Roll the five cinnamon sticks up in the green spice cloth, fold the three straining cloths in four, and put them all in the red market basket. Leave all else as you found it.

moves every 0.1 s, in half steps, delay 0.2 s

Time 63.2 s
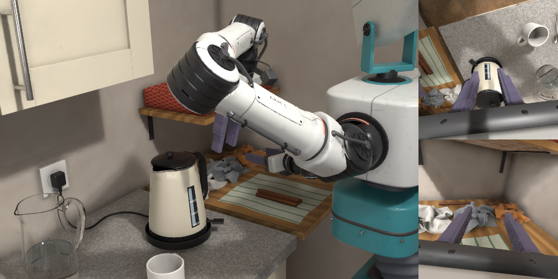C518 R536634627450517585586500551070e635624605 L508586512480596517435500424040e500528429

hold
hold
B501500500
hold
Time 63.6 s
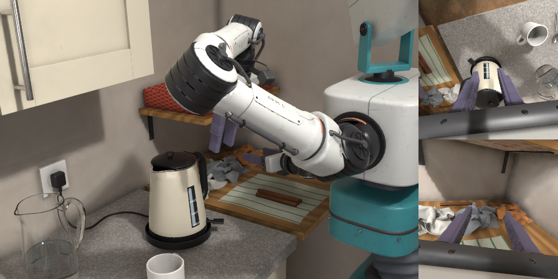C518 R534634627449517585586500551070e634624606 L506586512480596517435500424040e500528429

hold
B501500501
B502500502
B502500502
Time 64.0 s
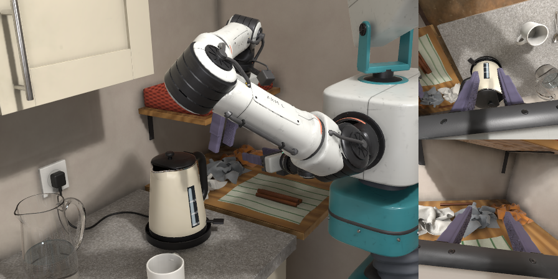C518 R533634627449517585586500551070e634624606 L506586513480596517435500424040e500528429

B502500501
B503500501
B503500502
B503500503
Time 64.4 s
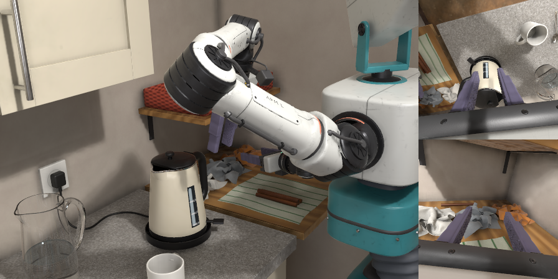C518 R532634627449517584586500552070e632624607 L505586513480596517436500423040e499528429

B504500503
B504500503
B504500503
B505500503
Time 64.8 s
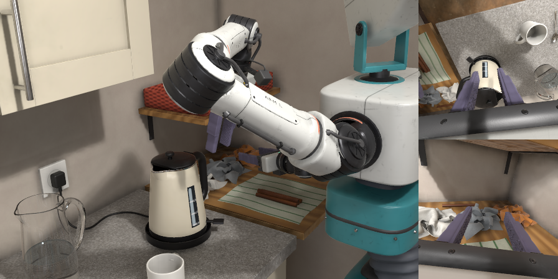C518 R530634628448517584585500552070e630624608 L504586513480596517436500423040e499528429

B505500503
B505500503
B505500503
B498500498
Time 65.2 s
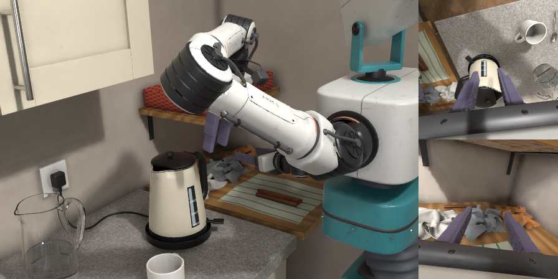C518 R527634628448517584585500553070e628624609 L503586513480596517437500422040e498528429

B492501493
B489501492
hold
hold
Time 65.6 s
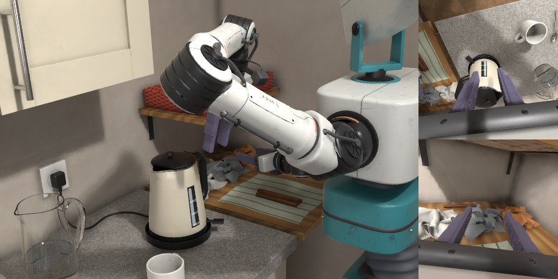C518 R529634628448517584585500553070e629624609 L503586513480597517437500423040e498528429

hold
hold
hold
hold
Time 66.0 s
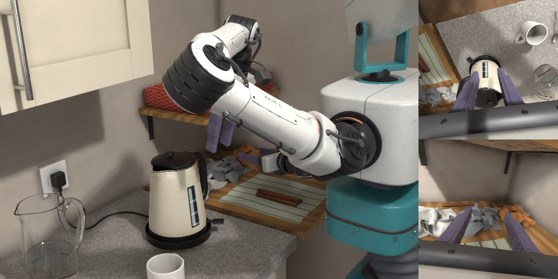C518 R531634628449517584585500552070e631624607 L504586513480596517436500423040e499528429

hold
hold
hold
hold
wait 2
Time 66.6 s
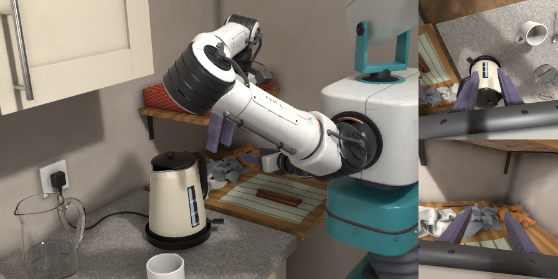C518 R531634627449517584585500552070e631624607 L505586513480596517436500423040e499528429

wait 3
B499500499
B496500497
B495500496
B495500497
B501500501
R502500503 B503500503
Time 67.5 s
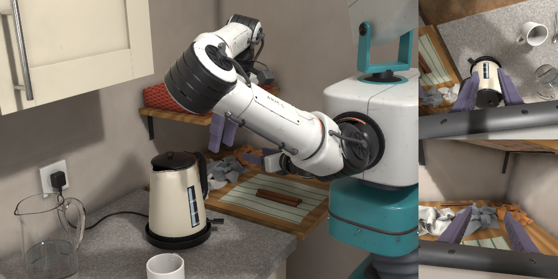C518 R533634627449517585586500551070e633624606 L506586512480596517435500424040e499528429

R503502505500502500500 L497502499 B502500505
R509500503 L499500496 B500500507
R514498503500502500500 L502498492500498500500 B499500510
R516500509500504500500 L499500491 B499500513
